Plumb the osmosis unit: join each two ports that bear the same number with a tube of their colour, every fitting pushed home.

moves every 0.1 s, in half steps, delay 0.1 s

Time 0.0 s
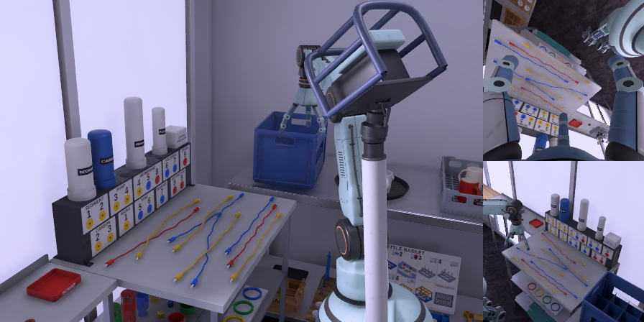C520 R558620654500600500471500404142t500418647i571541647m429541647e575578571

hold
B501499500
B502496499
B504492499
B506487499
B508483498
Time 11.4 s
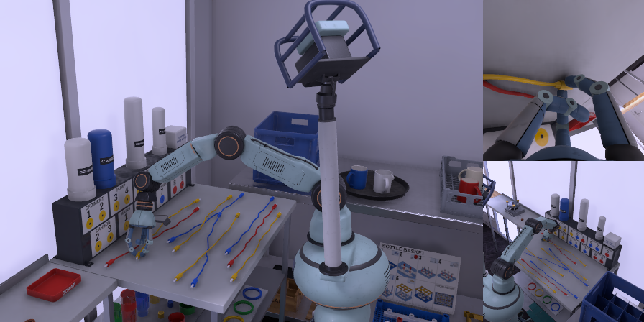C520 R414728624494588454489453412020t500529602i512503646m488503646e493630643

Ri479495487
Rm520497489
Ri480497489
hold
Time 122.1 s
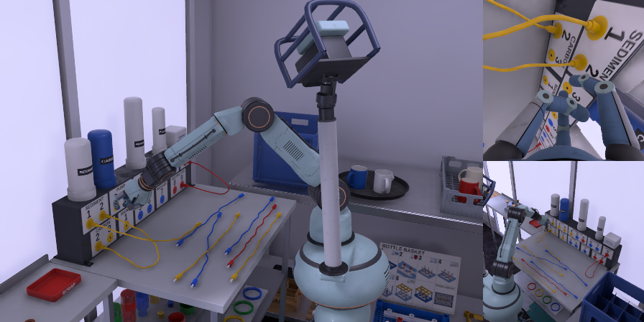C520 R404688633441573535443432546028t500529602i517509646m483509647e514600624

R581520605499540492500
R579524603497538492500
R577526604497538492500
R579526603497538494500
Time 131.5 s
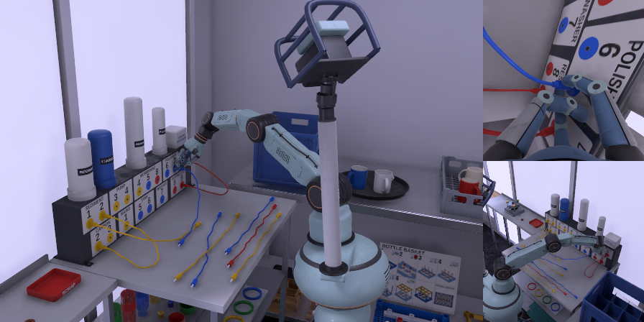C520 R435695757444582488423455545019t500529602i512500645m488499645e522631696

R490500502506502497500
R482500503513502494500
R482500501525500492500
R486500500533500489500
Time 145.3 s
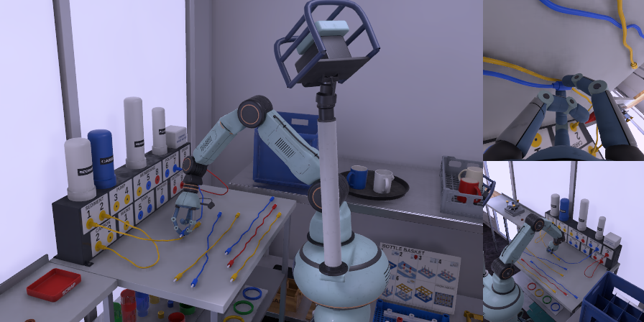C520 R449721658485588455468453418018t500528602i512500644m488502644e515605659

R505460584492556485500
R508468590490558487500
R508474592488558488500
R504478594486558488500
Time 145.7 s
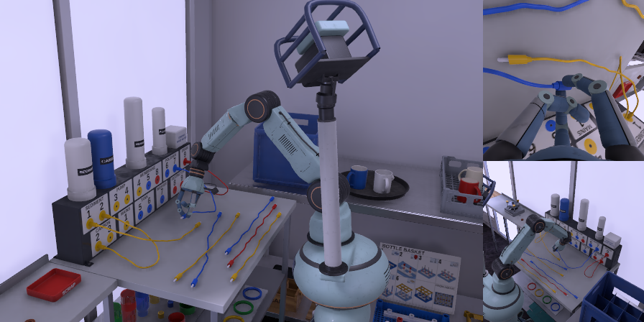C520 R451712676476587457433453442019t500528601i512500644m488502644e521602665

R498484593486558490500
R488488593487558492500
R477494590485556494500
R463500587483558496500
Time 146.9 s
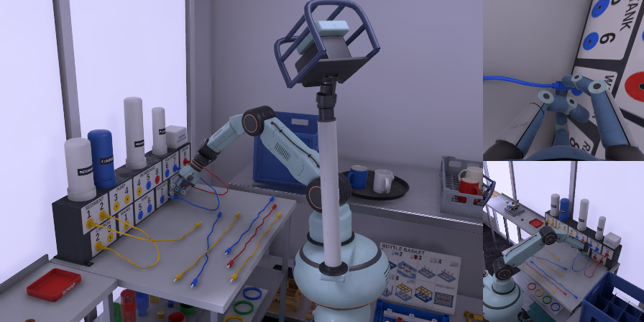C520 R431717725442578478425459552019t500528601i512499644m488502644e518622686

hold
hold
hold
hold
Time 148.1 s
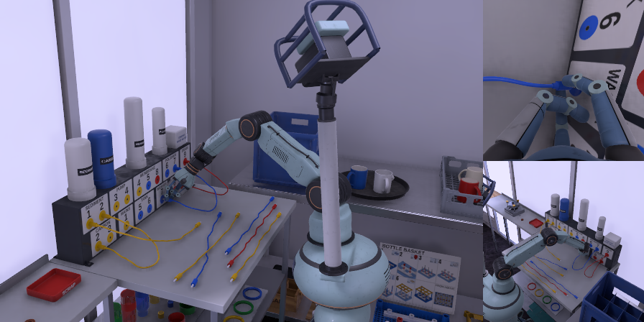C520 R426721728440578482429459558019t500528601i512499644m488502644e515626686

R493506505
R492502503
R494498501
R496498501
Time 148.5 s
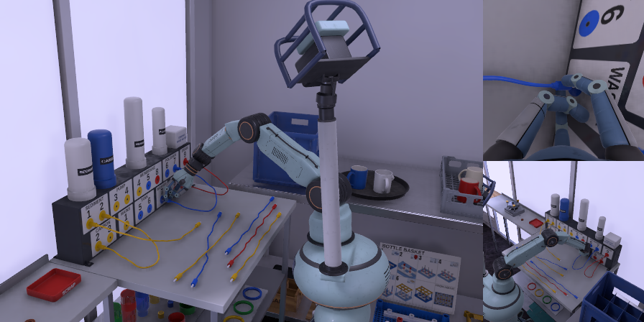C520 R424722729440578482429459558018t500528601i512498644m488501644e515628687

hold
hold
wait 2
R488500502506502497500
R480498503514502496500
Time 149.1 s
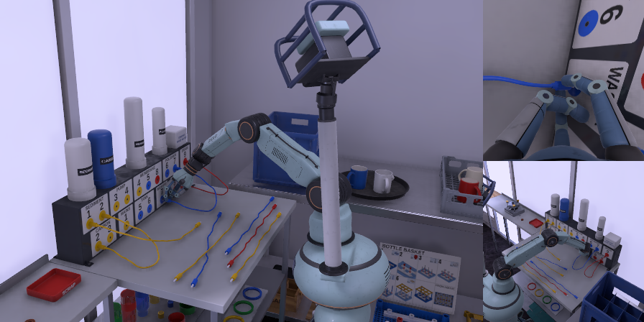C520 R424722729440578482429459558018t500528601i512498644m488501644e514628687

R482498501525500492500
R486500498533500489500
R491500495536500486500
R491498495534500487500
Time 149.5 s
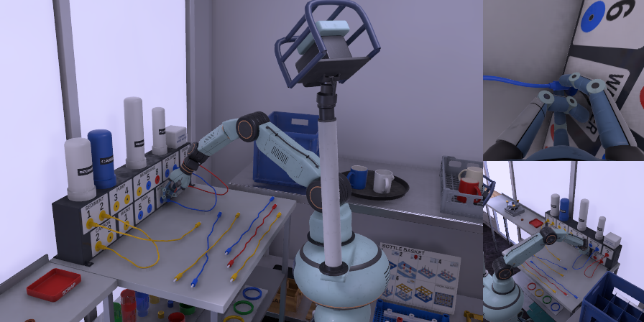C520 R422722730445584496427455551019t500528601i511495642m487498643e513626682

R491500497521500493500
hold
R494502501502500500500
hold
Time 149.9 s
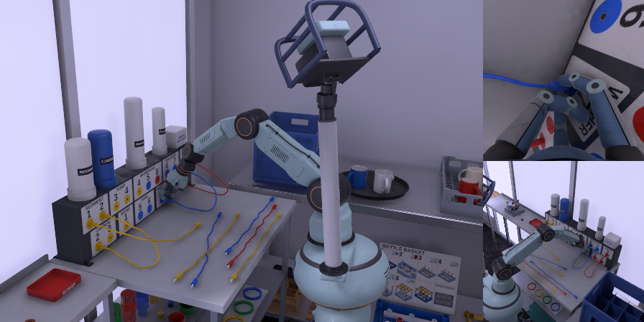C520 R422721729450586509424452544019t500528601i511495642m487498643e511622678

hold
hold
Rt500500501i501503500m503503498
Ri510506499m490506499
Rt500500499
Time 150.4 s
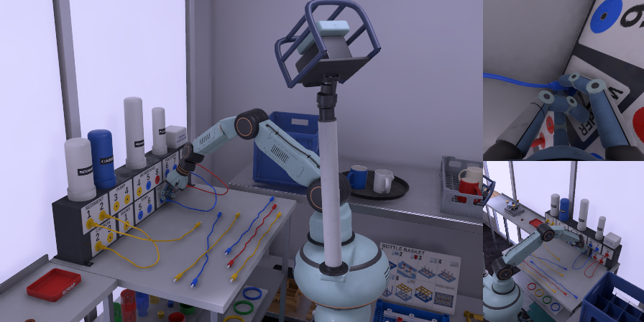C520 R422721729450586509424452544020t500528602i511494642m487497643e511622677

Rt500500499i509506498m490505498
Rt500499496i513507501m488506499
Rt500499495i515509502m493504500
R500500500t500500501i517512505m496502501
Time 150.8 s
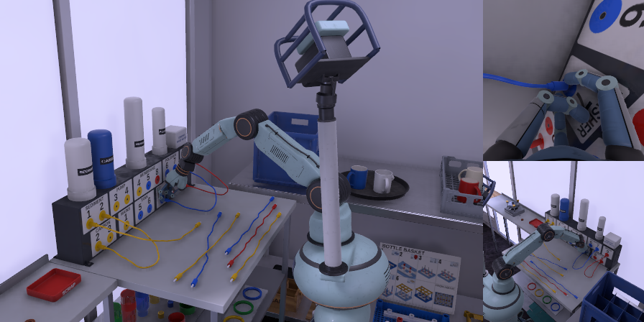C520 R421722729450586509424451543032t500528600i521499640m477504641e511622677

Ri519516506
Rt500501505i513517506m501499501
Ri507517506
Ri499516504
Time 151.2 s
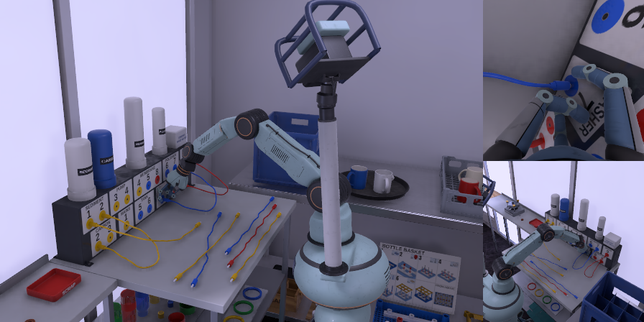C520 R422722729450586509424451543044t500528601i533504644m472506642e511622678

Ri492514503
R494500501500502500500i487509500
R502504498503500510500i484507497
R512508496507500519500i483505495
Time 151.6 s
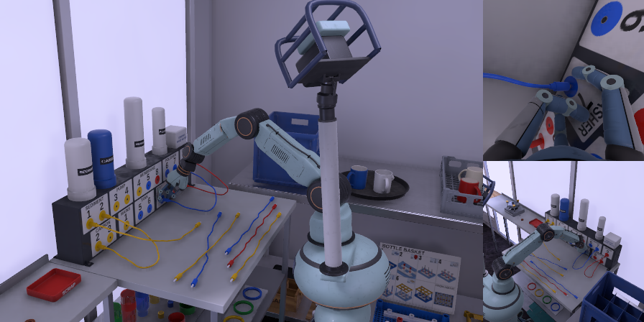C520 R422721728450586509424451542041t500528602i530505646m473505643e511622677

R521508495507500521500i490501495
R525508492509500521500i500496498m501502501
R523506494509498519500i506499503m503504503
R522506497509498517500i506501504m504505503
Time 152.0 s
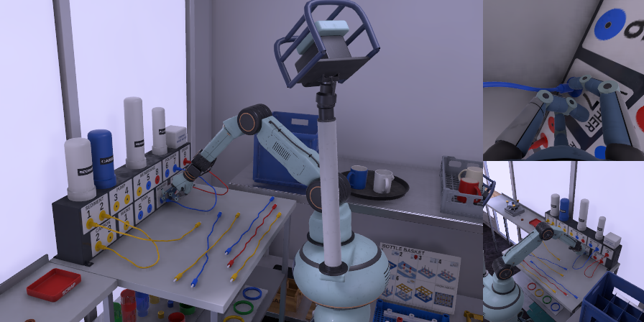C520 R425723727437577513432438538032t500528602i515509641m473506643e515617677

R516506498506500515500i504503504m504504502
R508502499503500508500i502503503m503503501
hold
Ri500502501m501501501
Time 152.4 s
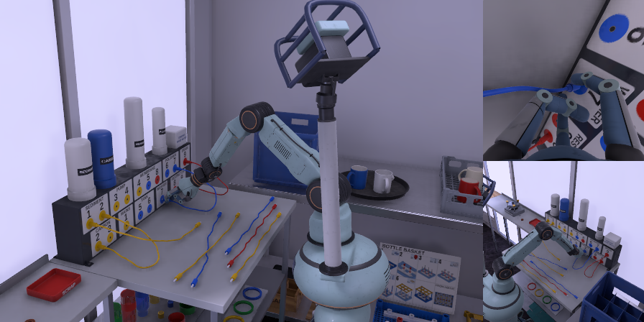C520 R429724727430570516438430534035t500528602i521510645m477511646e516616677

hold
Ri491496500m508496501
Ri484491492m516491492
Ri484491492m516491492
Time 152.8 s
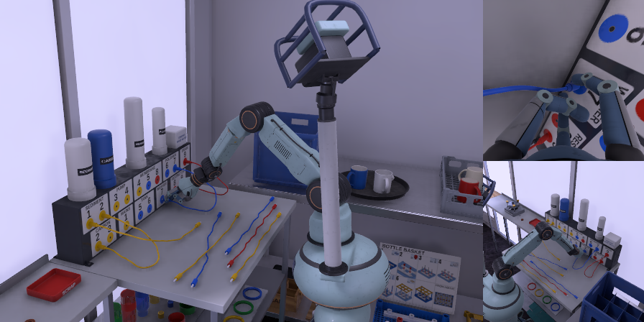C520 R429724727430570516438430534031t500528602i518511647m481511647e516616677

Ri485491491m516491491
Ri486493491m514493491
R500500500i485493489m515493489
Ri485495490m515495490
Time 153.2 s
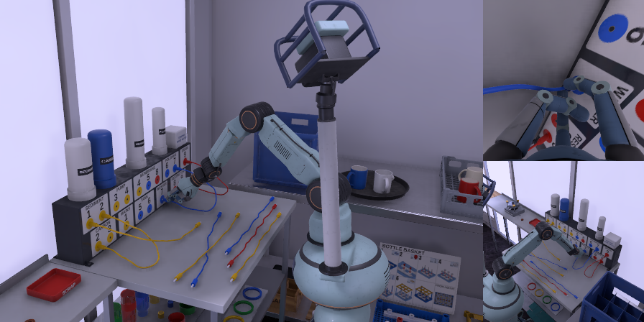C520 R428724727430570516438430534016t500528602i509503641m491503642e516616677

Rm514496491
Ri486497491m514497491
Rt500500498
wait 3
R496496503
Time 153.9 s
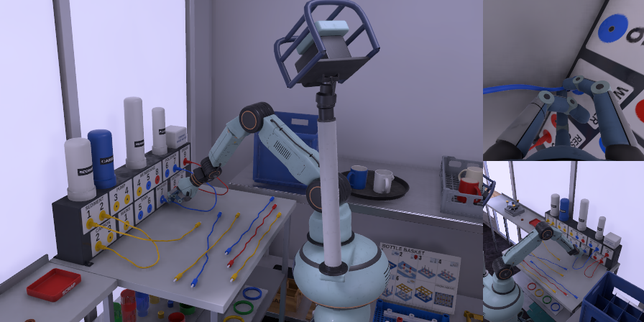C520 R428724727430570516438430534015t500528601i509502641m491502641e516616677

R491492505
R483492509
R477496510
R471498510t500500502
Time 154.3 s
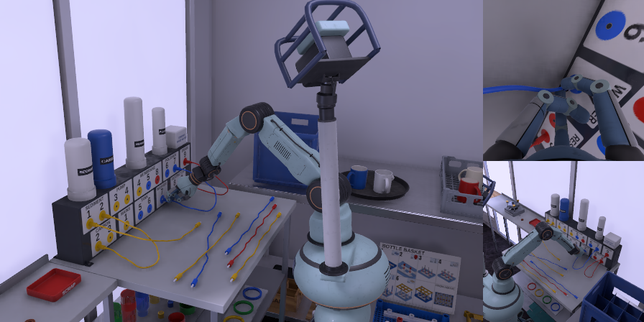C520 R427723728430570516437430534016t500528600i510498638m491498639e516616677

R468498513i486505495m513504495
R466498513t500500499i489505496m514506495
R464496514i489507498m512506498
R471498510
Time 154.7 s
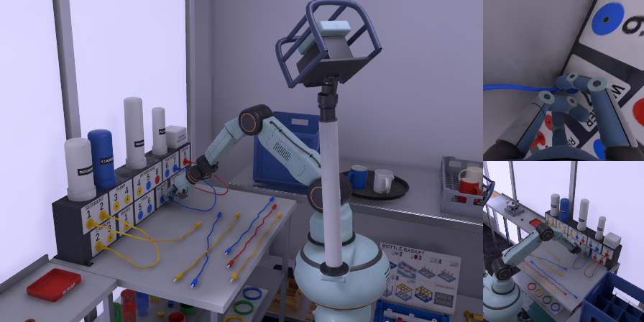C520 R423722729431570516437430534021t500528602i510490634m491490635e514619678

Rm511510500
R479502507
hold
R481502507
R490504503
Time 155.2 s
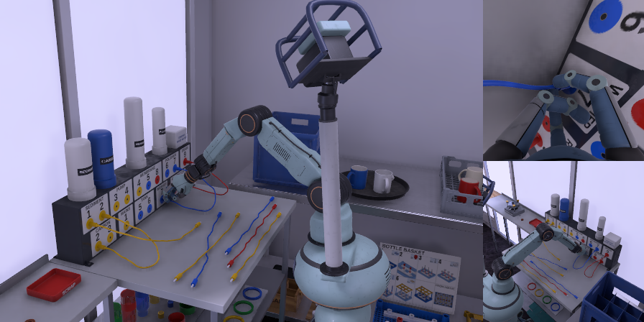C520 R422722730431570516437430534025t500528600i511486632m492486632e514619678

R504504499
R514506496
R517504493
R512502496i488504496m511504496
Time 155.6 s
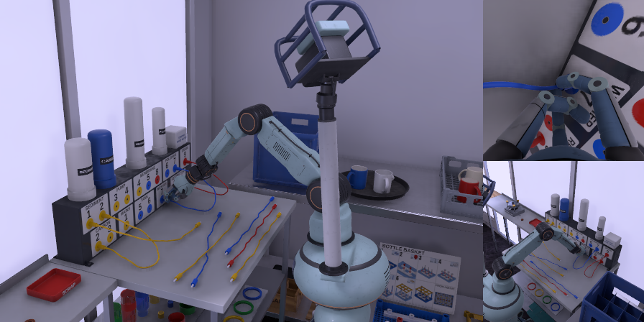C520 R424722729430570516437430534018t500528600i510493636m492493637e515618678

Ri489501495
Rm511501495
Ri489501495m511502495
R502500500t500500501i507504502m491505503
Rt500500502i508504499m491504501
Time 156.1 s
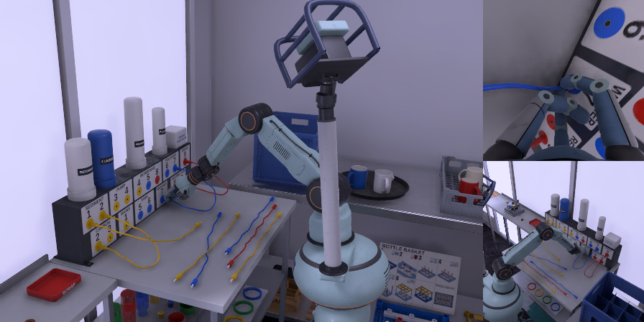C520 R425723728430570516438430534016t500528600i510497639m491498639e515617678

Ri508503499m491503499
Rt500500502i509506501m490506502
Rt500500501i504507505m495507505
Rt500500498i497505504m501505504
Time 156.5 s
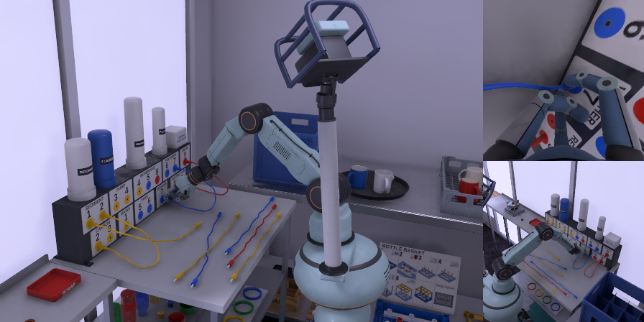C520 R426723728430570516438430534027t500528602i518501639m482502639e515617678

Ri494503503m505503503
Ri495502503m503502503
Ri499502503
Ri501502503m500501502
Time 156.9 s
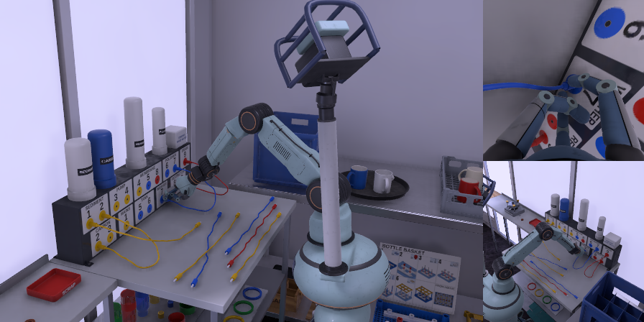C520 R426723728430570516438430534027t500528600i516507644m483508645e515617678

Rt500500501
Rt500500502
hold
R502498500
R504490499495500495500t500500501
R510480498490500489500
R514470498487504482500
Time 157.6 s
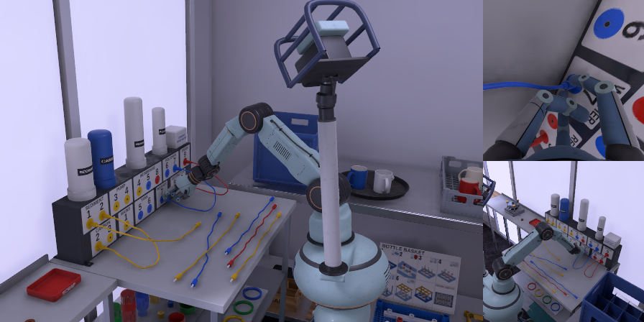C520 R426722728431571515437431535029t500528602i517509646m483509647e516616677

R516466496486508478500
R517464493490518475500
R519460489496528476500
R519464481503534479500
